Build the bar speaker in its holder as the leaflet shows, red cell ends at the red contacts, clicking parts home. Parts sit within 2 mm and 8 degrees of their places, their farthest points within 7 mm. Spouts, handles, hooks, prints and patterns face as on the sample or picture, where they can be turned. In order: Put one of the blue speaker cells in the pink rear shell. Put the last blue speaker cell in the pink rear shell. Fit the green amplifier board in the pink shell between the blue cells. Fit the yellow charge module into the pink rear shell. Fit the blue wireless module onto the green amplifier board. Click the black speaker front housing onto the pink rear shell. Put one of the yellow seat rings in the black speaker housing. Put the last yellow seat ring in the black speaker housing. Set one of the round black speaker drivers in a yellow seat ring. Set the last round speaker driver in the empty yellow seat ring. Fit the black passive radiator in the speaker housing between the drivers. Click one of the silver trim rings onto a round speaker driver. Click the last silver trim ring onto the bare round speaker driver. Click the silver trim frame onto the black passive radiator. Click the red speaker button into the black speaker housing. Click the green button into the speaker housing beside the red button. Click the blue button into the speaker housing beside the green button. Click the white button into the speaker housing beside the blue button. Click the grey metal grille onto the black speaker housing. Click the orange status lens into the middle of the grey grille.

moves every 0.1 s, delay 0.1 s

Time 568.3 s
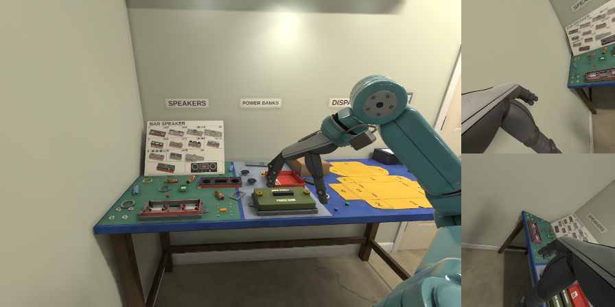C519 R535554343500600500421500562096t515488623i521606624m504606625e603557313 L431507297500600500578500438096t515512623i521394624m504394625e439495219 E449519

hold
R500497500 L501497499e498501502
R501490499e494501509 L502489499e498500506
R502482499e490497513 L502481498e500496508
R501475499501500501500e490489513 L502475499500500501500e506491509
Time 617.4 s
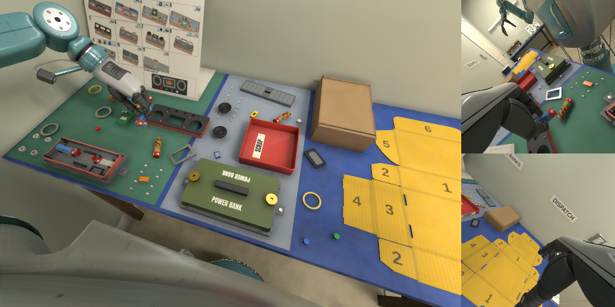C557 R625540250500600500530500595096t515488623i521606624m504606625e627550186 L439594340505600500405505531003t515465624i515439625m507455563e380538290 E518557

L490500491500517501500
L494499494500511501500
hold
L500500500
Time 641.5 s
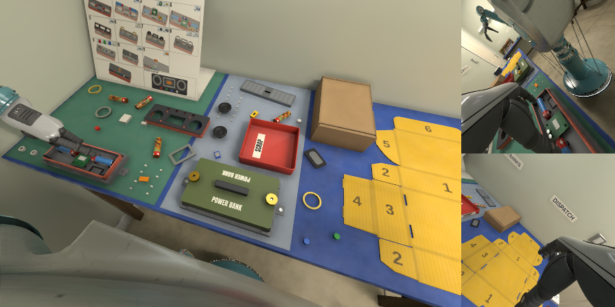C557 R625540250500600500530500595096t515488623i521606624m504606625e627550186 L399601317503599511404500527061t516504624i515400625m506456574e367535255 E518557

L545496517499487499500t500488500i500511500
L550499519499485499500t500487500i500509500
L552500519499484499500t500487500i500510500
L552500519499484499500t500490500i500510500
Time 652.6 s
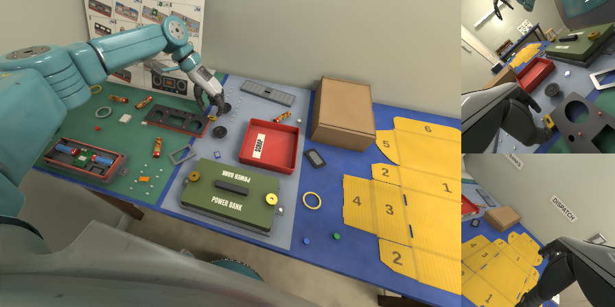C557 R625540250500600500530500595096t515488623i521606624m504606625e627550186 L483610359499600495408501540022t515479624i515427625m507456575e422552318 E518557

L500509499
L500507500
hold
hold
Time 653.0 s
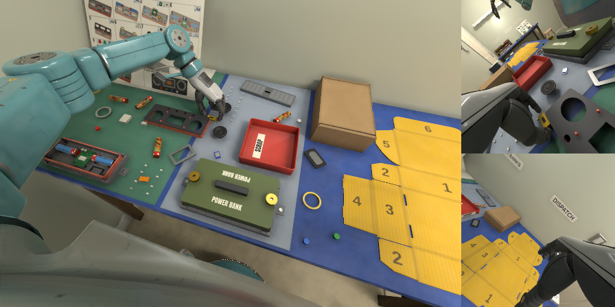C557 R625540250500600500530500595096t515488623i521606624m504606625e627550186 L483614358499600495408501540022t515479624i515427625m507456575e423554318 E518557

hold
Lt500494500i500503500
L500501500
Li500503500
Lt500495500i500503500
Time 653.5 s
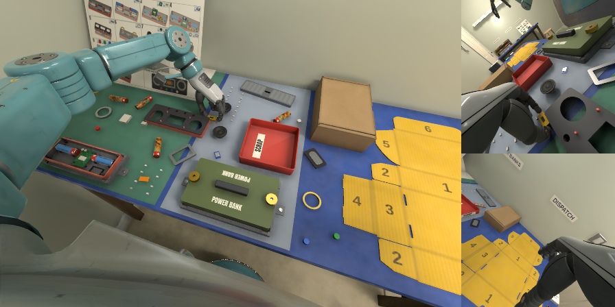C557 R625540250500600500530500595096t515488623i521606624m504606625e627550186 L483615358499600495408501540017t515475624i515429625m507456575e423554318 E518557

Lt500496500i500503500
Lt500499500i499500500
Lt500496499i500504499m500500498
Lm500500497
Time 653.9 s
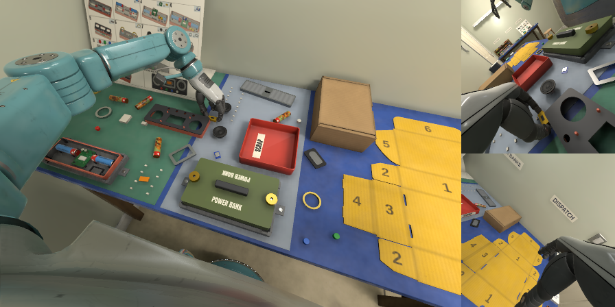C557 R625540250500600500530500595096t515488623i521606624m504606625e627550186 L484615358499600495408501540014t515472625i515430625m507456575e423554318 E518557

Lt500495498i501506499m500500497
Lt500495499m500500497
Lm500500497
Lm500500497
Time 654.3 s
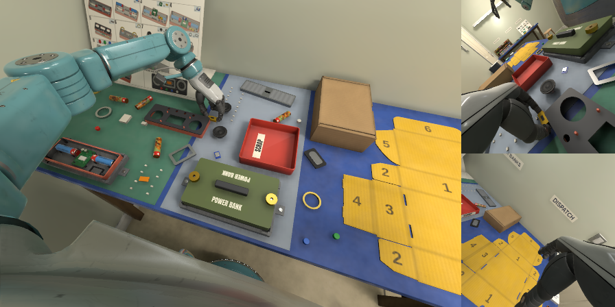C557 R625540250500600500530500595096t515488623i521606624m504606625e627550186 L484615358499600495408501540014t515472624i515430625m507456571e423554318 E518557

hold
Lm500500497
L500499500
L500498500
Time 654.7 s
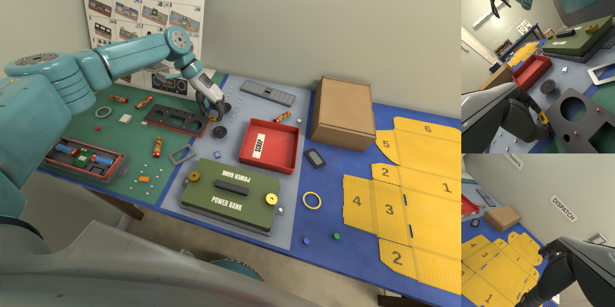C557 R625540250500600500530500595096t515488623i521606624m504606625e627550186 L483615358499600495408501540014t515472624i515431625m507456567e423554318 E518557

L500495500
L500494500
L500493500
L500493500
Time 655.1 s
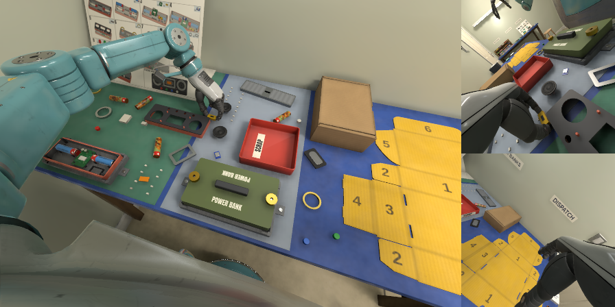C557 R625540250500600500530500595096t515488623i521606624m504606625e627550186 L483613358499600495408501540013t515472624i516431625m507456566e422554318 E518557

L500495500
hold
L500499500
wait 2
L498490499
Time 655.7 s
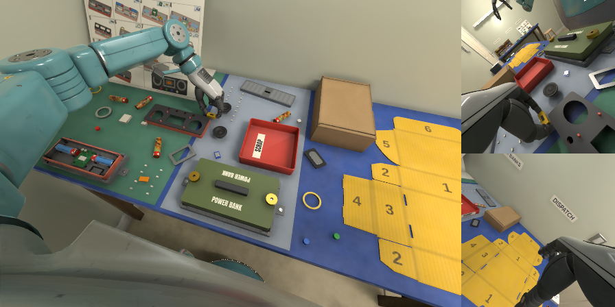C557 R625540250500600500530500595096t515488623i521606624m504606625e627550186 L483611358499600495408501540013t515472624i516431625m507456566e422553318 E518557

L495480497
L484477489499500501500e477486495
L472481481498499501500
L462488475498499502500
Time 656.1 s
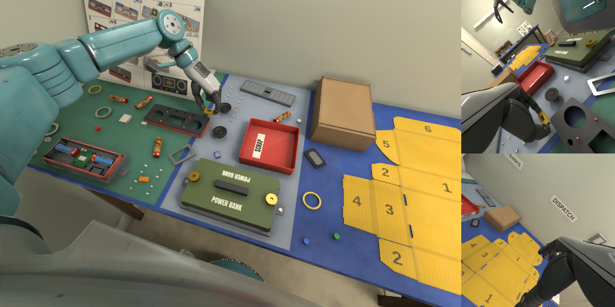C557 R625540250500600500530500595096t515488623i521606624m504606625e627550186 L480605356498600495408500540013t515472624i516431625m507456566e417550317 E518557

L457495472497499502500
L455499471497499502500
L455500471497499502500
L455500471497499502500
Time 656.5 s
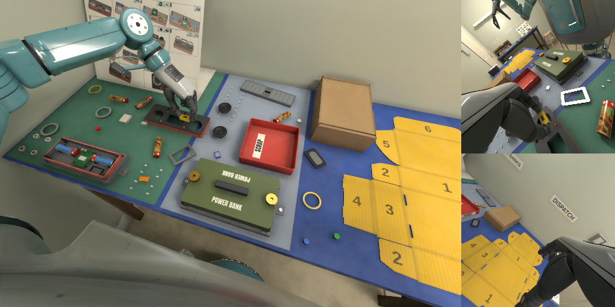C557 R625540250500600500530500595096t515488623i521606624m504606625e627550186 L463601345496600492408499538013t515472624i516431625m507456566e399547308 E518557

L455501471496500502500
L455500471496500502500
L455500471497499503500
L456500471497499503500
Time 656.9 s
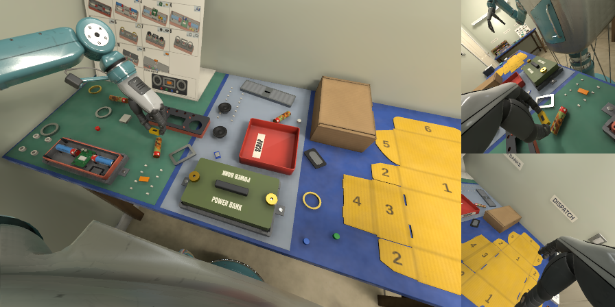C557 R625540250500600500530500595096t515488623i521606624m504606625e627550186 L444601332493599487407498538013t515472624i516431625m507456566e384545295 E518557

L456501470497499502500
L457501472497499502500
L458500473497499502500
L463501476497500502500
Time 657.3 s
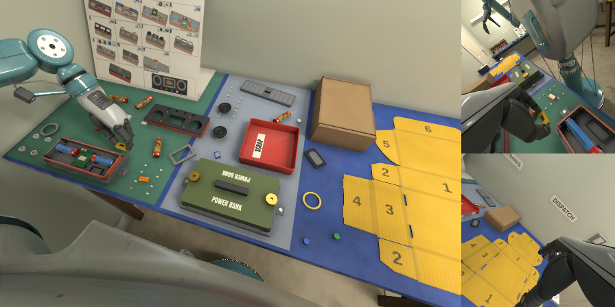C557 R625540250500600500530500595096t515488623i521606624m504606625e627550186 L426602320490598484407496536013t515472624i516431625m507456566e374540280 E518557

L468504479497500502500
L475507484
L481510488499500501500
L489511493
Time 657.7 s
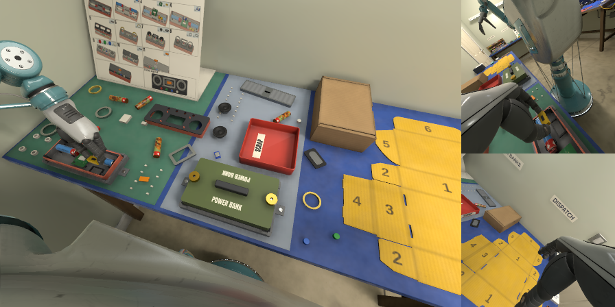C557 R625540250500600500530500595096t515488623i521606624m504606625e627550186 L412603310488597481407496536013t515472624i516431625m507456566e370536270 E518557

L495511497
hold
L500502500
hold
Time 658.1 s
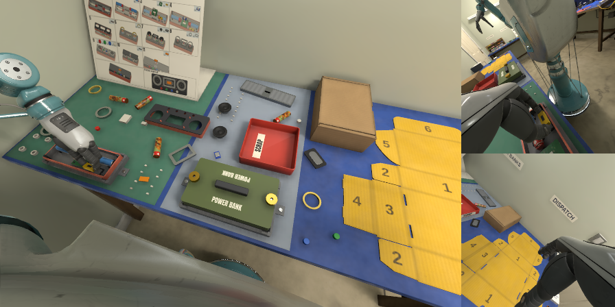C557 R625540250500600500530500595096t515488623i521606624m504606625e627550186 L409607308488597480407495536013t515472624i516431625m507456566e370535269 E518557

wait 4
L500503501
L500507501501499500500
L500508500
L500506500
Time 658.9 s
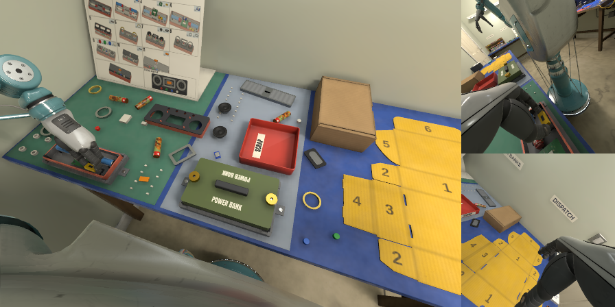C557 R625540250500600500530500595096t515488623i521606624m504606625e627550186 L409608309488597481407495535013t515472624i516431625m507456566e370535269 E518557

hold
hold
hold
L500501500
L500503500t501495499i500504500
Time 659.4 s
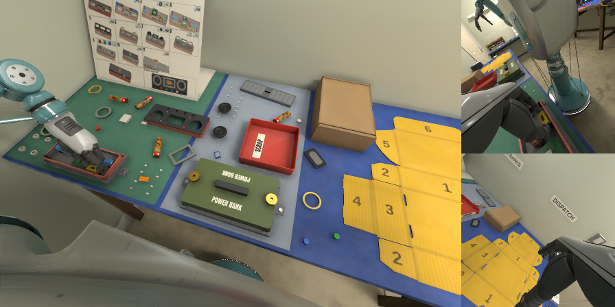C557 R625540250500600500530500595096t515488623i521606624m504606625e627550186 L409610309488597481406495535013t515472624i516431625m507456566e370536269 E518557

hold
L501501500
L502501501
L502501501501500500500
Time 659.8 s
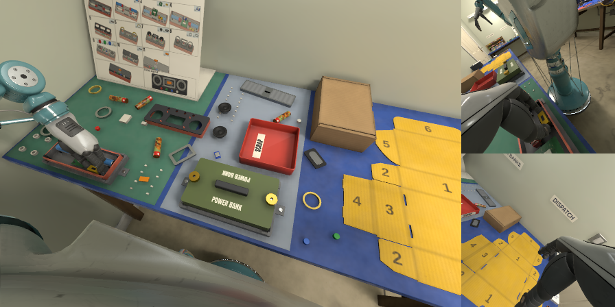C557 R625540250500600500530500595096t515488623i521606624m504606625e627550186 L409611309488597481406495535013t515472624i515430626m507456566e370536270 E518557

L500500500504500498500
L499500498506500495500
L498501498508500493500e495497485
L498502498508500493500
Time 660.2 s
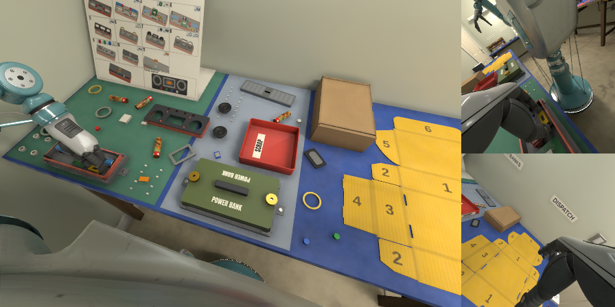C557 R625540250500600500530500595096t515488623i521606624m504606625e627550186 L409611309491599486406496535013t515472624i515431626m507456566e369535268 E518557

L498502498507500494500
L498503498504500496500
hold
Lt501494499i501506499
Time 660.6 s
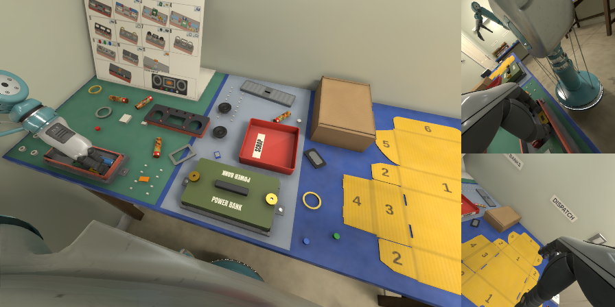C557 R625540250500600500530500595096t515488623i521606624m504606625e627550186 L409612308499600495406501535013t515472624i515430626m507456566e368534263 E518557

hold
hold
L500500500500500500500
hold
hold
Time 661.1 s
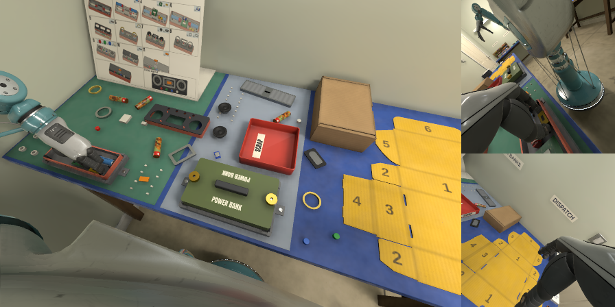C557 R625540250500600500530500595096t515488623i521606624m504606625e627550186 L409611308500600496406501534013t516472624i515430626m507456566e368534262 E518557

hold
Lt500497499i500504499
Lt500499500i500501500
Lt500501500i500499500
Lt500501500i500498500
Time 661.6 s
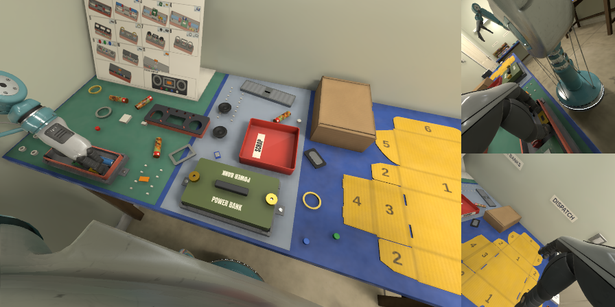C557 R625540250500600500530500595096t515488623i521606624m504606625e627550186 L409611308499600496406501534014t516472624i515430626m507456566e368534262 E518557

Lt500502500i500498500
Lt500502500i500498500
Lt500502500i500498500
Li500497500
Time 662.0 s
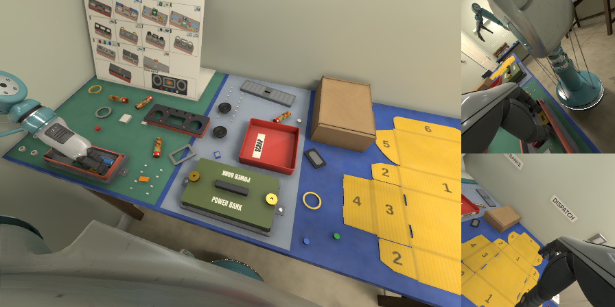C557 R625540250500600500530500595096t515488623i521606624m504606625e627550186 L409612308499600496406501534017t515474625i515429626m507456566e368534262 E518557

hold
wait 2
L500496499i501497500
L500491499
L500485499
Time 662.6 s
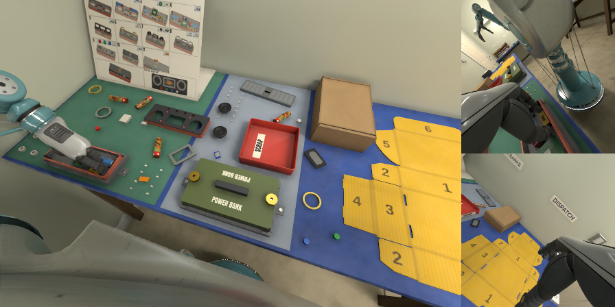C557 R625540250500600500530500595096t515488623i521606624m504606625e627550186 L409611308500600495406501534019t515475625i515426626m507456566e368533262 E518557

L500482500t500502500i500502500m500500502
L500483501i499504500m500500505
L500486500m500500506
L500492500m500500505
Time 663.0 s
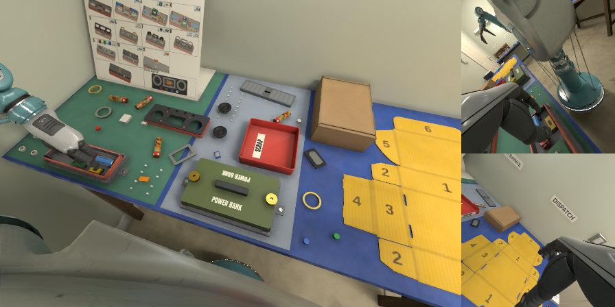C557 R625540250500600500530500595096t515488623i521606624m504606625e627550186 L409604308499600496406501534019t515477624i515427626m507456570e368532260 E518557

Li500501500
Lm500500502
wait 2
Lt500501500i500499500
Lt500508501i500490501
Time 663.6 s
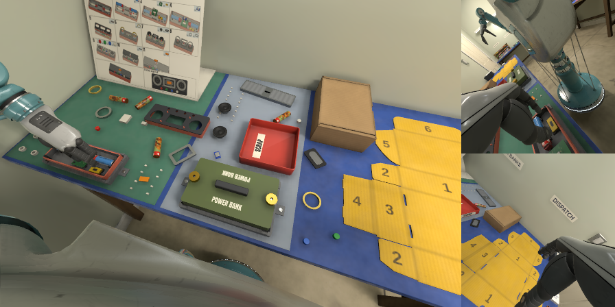C557 R625540250500600500530500595096t515488623i521606624m504606625e627550186 L409602308499600496406501534019t515477624i515429626m507457574e367532259 E518557

Lt500521501i500478501
Lt500530500i500471499
Lt500527498i500476497
Lt500517497
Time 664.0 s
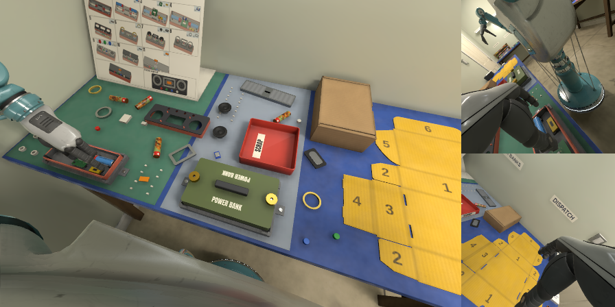C557 R625540250500600500530500595096t515488623i521606624m504606625e627550186 L409602308499600496406501534056t515500625i515403626m507457574e367532259 E518557

hold
hold
hold
hold
hold
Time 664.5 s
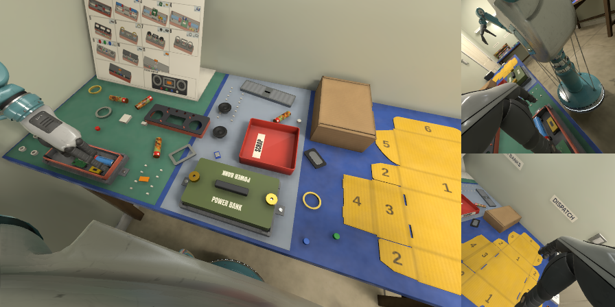C557 R625540250500600500530500595096t515488623i521606624m504606625e627550186 L409602308499600496406501534071t515512623i515395624m507457574e367532259 E518557

hold
L505495504500498500500t500493502i500502501
L509491509500495500500t500487502i500507502
L513491512500490500500t500485500i500511501
L516495512500486500500t500488497i500513501
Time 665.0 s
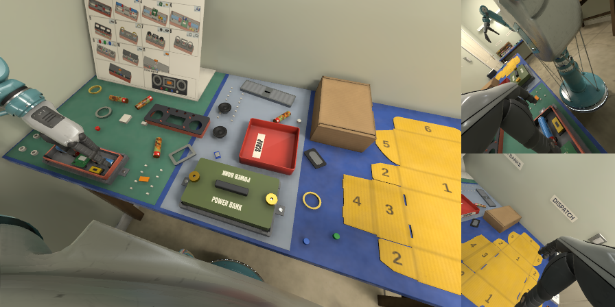C557 R625540250500600500530500595096t515488623i521606624m504606625e627550186 L411600311500600495405501530060t515503625i515399625m507457574e368532260 E518557

L518497511500483500500t500491492i500511495
L519499512500481500500t501489485i500511488
L520499513500481500500t501490486i501512483
L521499513500481500500t501489489i501510487
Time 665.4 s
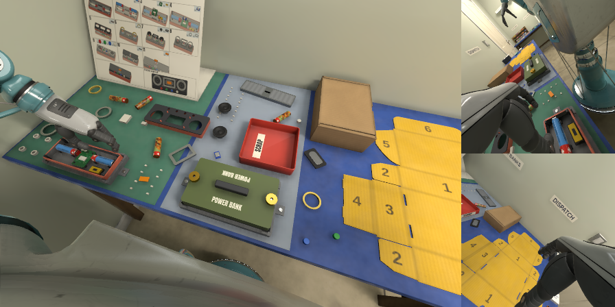C557 R625540250500600500530500595096t515488623i521606624m504606625e627550186 L419599316500600495400501505036t516488614i515417618m507457574e368532261 E518557

L520500512500481500500t501488495i501510493
L520501512500481500500t501486498i501510498
L521500512500481500500i501511500
L521500512501481500500t500503499i500501499
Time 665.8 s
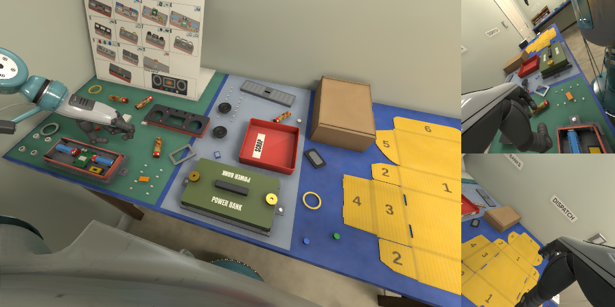C557 R625540250500600500530500595096t515488623i521606624m504606625e627550186 L428599321501600495403500477015t517474607i517430608m507457574e368532262 E518557

L520500512500481500500t500503499i500501499m500500498
L521500512500481500500t500505500i501503500m499500500
L521500512500481500500t500499500
L521500510500481500500t500497501i500504501
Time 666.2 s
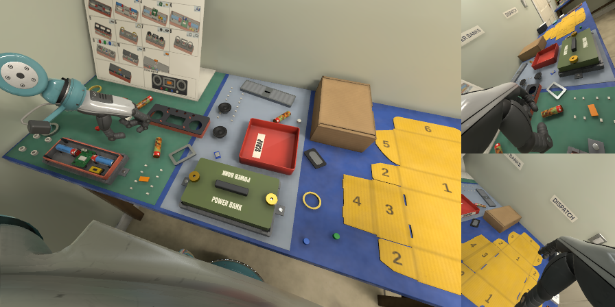C557 R625540250500600500530500595096t515488623i521606624m504606625e627550186 L436599326502600496412499452015t517476606i518434608m506457573e369533266 E518557

L521499509500480500500t501496500m500500501
L521499509500480500500t501496500
L521500508500481500500t500500499i500502499
L521501508500481500500t500498499i501504498m500500498
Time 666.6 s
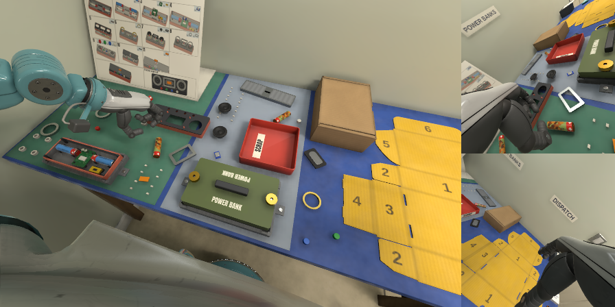C557 R625540250500600500530500595096t515488623i521606624m504606625e627550186 L445599331503600496429499429010t518472606i518436608m506457574e370535271 E518557

L521500507500480500500t499500500i500501499m500499500
L522499506500480500500t500498500i500502499m500500499
L522499505501481500500t500499501i499498501m500500501
L521500503501481500500i500498501m500500501e517512527
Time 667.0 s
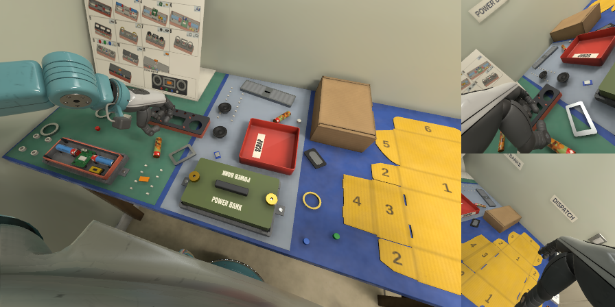C557 R625540250500600500530500595096t515488623i521606624m504606625e627550186 L454599333503600497451499413008t517471606i518438607m506457573e374541281 E518557

L521500501500480500500
L522500501500480500500
L523501499500481500500
L522500497500481500500
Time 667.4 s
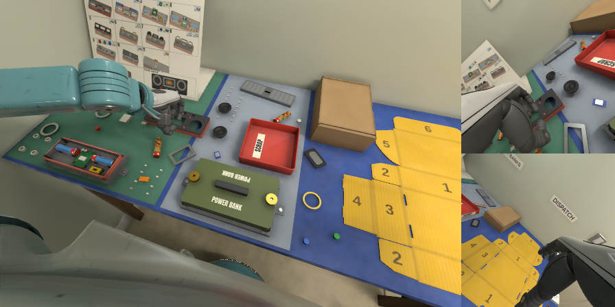C557 R625540250500600500530500595096t515488623i521606624m504606625e627550186 L464599334504600498478499403008t517470607i518436608m506457574e383546293 E518557

L522500495500481500500
L522500494500481500500
L523500493499481500500
L523500492499481501500e544511525
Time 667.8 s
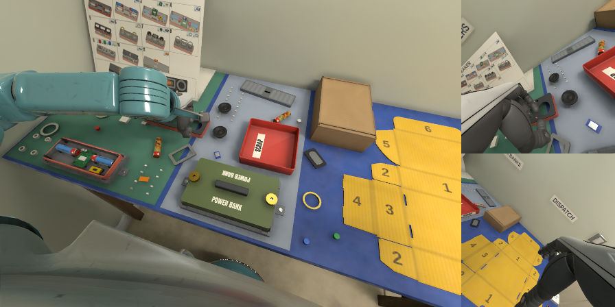C557 R625540250500600500530500595096t515488623i521606624m504606625e627550186 L473599332505600499505499400008t517470607i518436608m506456574e396553305 E518557

L522501491500481501500e544506522
L520503491500481501500e542501519
L518505492500481500500e539494517
L516506493500482500500e536484516
